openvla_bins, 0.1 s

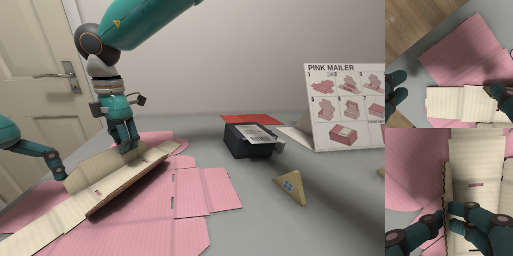R -184 53 350, -2 90 43, 83 25 -49, 0, tips 0 -9 144, 12 5 143, -12 6 143. L -301 114 215, 0 91 42, 55 -35 76, 100, tips 0 59 146, 12 -58 147, -12 -58 147. Base. Head -45 25. Camera 1050, 0 -91 -42

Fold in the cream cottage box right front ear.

128 128 128 128 128 128 0 128 129 127 128 129 129 128 127 128 131 133 129 128 128 128 202 128 128 128 128 128 128 128 128 128 128 128 128 128 128
